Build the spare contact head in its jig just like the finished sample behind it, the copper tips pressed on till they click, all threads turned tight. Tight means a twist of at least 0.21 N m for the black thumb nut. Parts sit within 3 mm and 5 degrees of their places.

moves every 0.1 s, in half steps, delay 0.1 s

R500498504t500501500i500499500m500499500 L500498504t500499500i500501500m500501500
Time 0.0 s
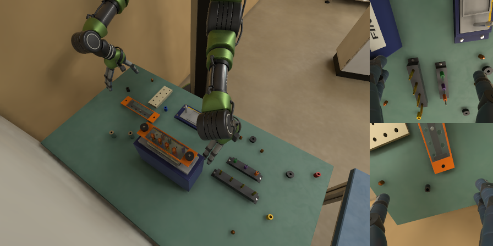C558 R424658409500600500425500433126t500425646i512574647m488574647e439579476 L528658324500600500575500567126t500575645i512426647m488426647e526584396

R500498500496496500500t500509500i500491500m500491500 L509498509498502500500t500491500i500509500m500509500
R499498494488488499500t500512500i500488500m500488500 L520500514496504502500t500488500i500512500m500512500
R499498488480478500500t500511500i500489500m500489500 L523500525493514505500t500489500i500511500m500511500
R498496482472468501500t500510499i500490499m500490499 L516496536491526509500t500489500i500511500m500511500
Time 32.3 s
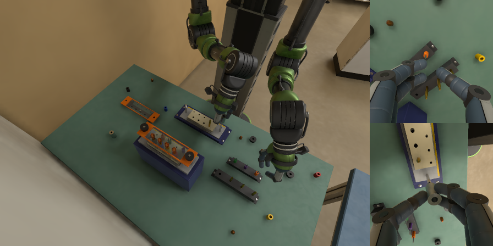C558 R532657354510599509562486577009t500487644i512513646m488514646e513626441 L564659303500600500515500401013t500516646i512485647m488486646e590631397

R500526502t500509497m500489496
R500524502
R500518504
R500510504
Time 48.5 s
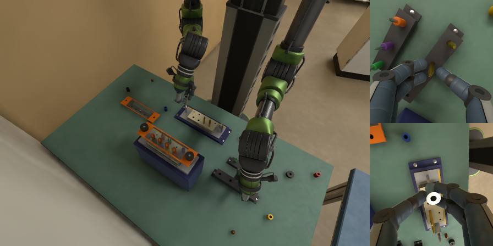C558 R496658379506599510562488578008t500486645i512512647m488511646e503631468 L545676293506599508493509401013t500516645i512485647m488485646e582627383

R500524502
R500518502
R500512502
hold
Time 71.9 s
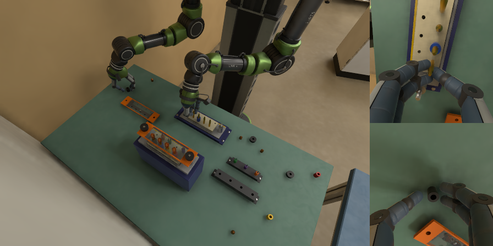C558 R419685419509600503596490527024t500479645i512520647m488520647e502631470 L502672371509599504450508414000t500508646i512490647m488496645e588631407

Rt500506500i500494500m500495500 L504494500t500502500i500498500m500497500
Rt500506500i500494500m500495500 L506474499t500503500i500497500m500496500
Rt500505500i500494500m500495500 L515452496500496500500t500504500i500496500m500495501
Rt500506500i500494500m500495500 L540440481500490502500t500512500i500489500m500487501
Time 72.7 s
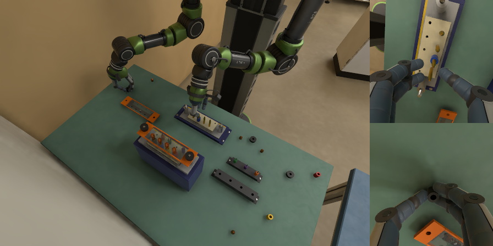C558 R419685419509600503596490527007t500487646i512511647m488511647e502631470 L514662365508600505459507409025t500522646i512479647m488481646e595631409

R515450494500496500500i500493497 L622508438500470500500
R543432477498490500500t500509496i500492497m500493497 L624512438500470500500
R575428460500484500500t500508497 L624514438500470500500m500499500
R601436447500480500500 L624514438500470500500
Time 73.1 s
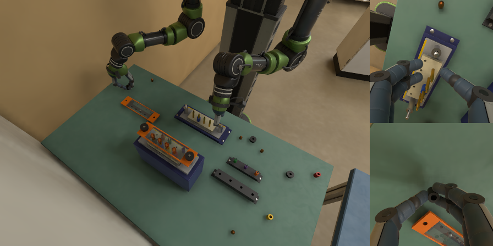C558 R421679417509600503595490529005t500488645i512510647m488511647e503631471 L531662355506600507473508404026t500522646i512479646m488480646e602631414

R614446439500476500500t500509497 L622514438500470502500
R620456435500474498500t500510496i500491496m500492497 L622516436500470500500
R622460434500474498500t500511495i500490496m500491496 L622516436498470500500
R622464434500474498500 L622516436498470500500
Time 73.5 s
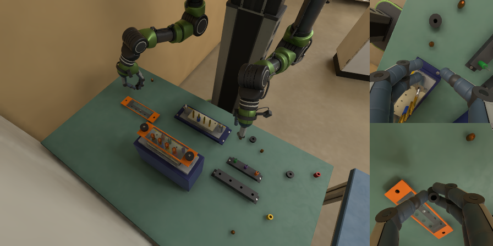C558 R439670408508600504591491541005t500488645i512510647m488511647e507631475 L551665345504600509490509401026t500522646i512479646m488479646e605630421

R625466432498474498500 L622516438498470500500
R625466432498474498500m500491497 L622514438500470500500
R627464432498474498500 L622514438500470500500
R625464432500474498500 L622514436498470500500
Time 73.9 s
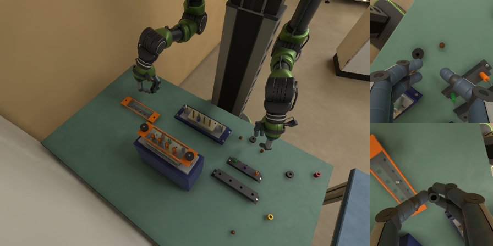C558 R459664396507600506584491554005t500489645i512510647m488511646e506631477 L571667334501600510507509401026t500522646i512479646m488479646e601630424

R625464432500474498500 L624516436498470500500
R625466432500476498500 L624516436498470500500
R627468432498476498500 L624516436500470500500
R627472432498474498500 L622516436500470500500
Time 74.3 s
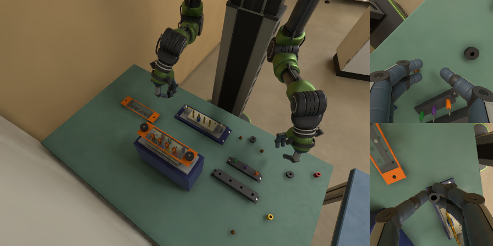C558 R479658385507600507575491565005t500489645i512510647m488511647e504631472 L591670323499600510524510403026t500522646i512479646m488479646e596631419

R622478436498474498500 L622516436498472500500
R601494445500478498500 L620522437498472500500
R577510461500484498500 L613528443498472500500
R545514477 L592534454498476500500
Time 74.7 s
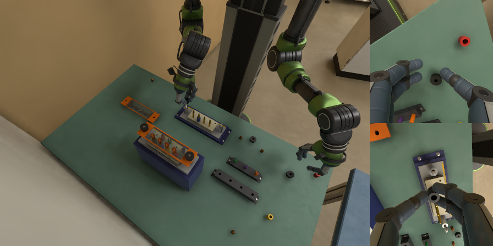C558 R498655374506600507565491575005t500489645i512510647m488511647e504631462 L611673312496599509540510409026t500522646i512479646m488479646e595631408

L566536467498482500500
R506502499 L536526482
hold
L504504498
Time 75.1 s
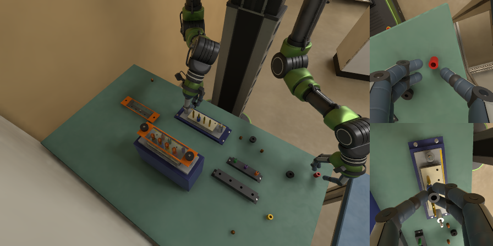C558 R504656370506600508562490578005t500489645i512510647m488511647e505631460 L623679305494599509550510414026t500522646i512479646m488479646e597631400

hold
hold
hold
L500498502500500500500
hold
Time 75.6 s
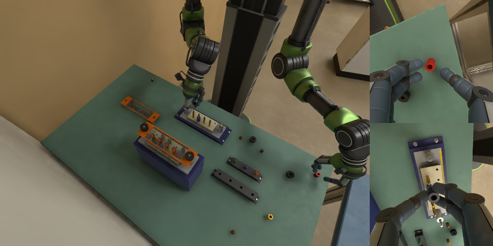C558 R504656370506600508562490578005t500489645i512510647m488511647e505631460 L624680305495600508550510414026t500522646i512479646m488479646e597631399

R498498504
hold
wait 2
R496512502500500498500 L500500504
R494524499 L500502504
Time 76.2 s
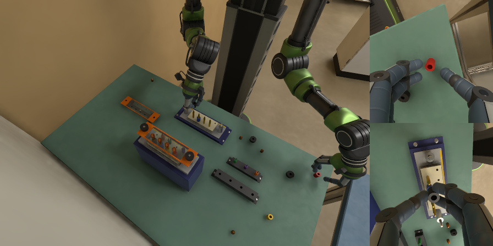C558 R504656370506600508562490578005t500489645i512510647m488511647e504631460 L624680305495600508550510414026t500522646i512479646m488479646e598631399

R494534499502500498500 L500510504
R496538502 L500520504
R498540502 L500526504
R500542504 L500526504
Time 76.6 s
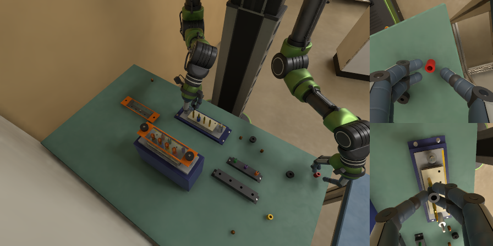C558 R503661370507599509562489578005t500489645i512510647m488511647e504631461 L624681305495600508550510414026t500522646i512479646m488479646e597631399

R500542504 L500518504
R500544504
R500544504498500500500
R500542502 L498500502
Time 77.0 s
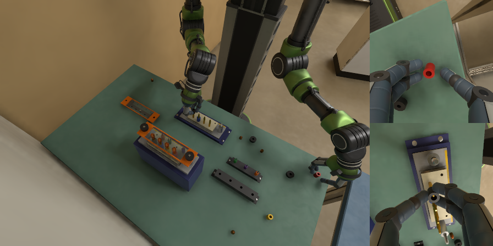C558 R503668370507599509562488578005t500489645i512510647m488511647e504631463 L624685305495600508550510414026t500522646i512479646m488479646e597631400

R500538502
R500534502
Rt500510496m500490496 L500498502
R500512504
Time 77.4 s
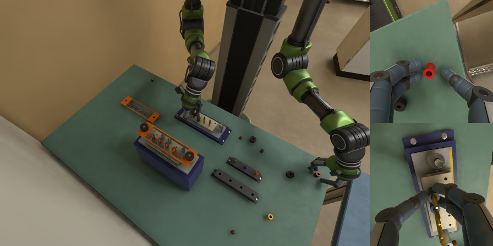C558 R503676370507599509562489578005t500489645i512510647m488511647e504631464 L624685305495600508550510414026t500522646i512479646m488479646e597631400

hold
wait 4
L498498504
hold
hold
